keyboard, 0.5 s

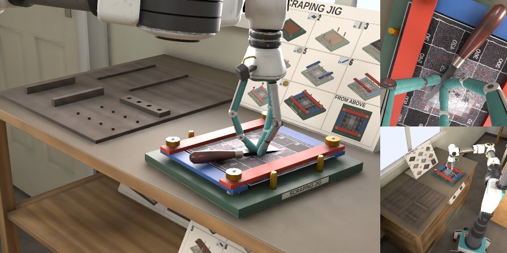R 130 458 1073, -3 100 -1, -46 -1 89, 5, tips 0 -12 199, 2 6 198, -7 5 198. Base. Camera 508, 0 36 93, 100 0 0

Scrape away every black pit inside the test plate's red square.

> a27 w42 q23 x5
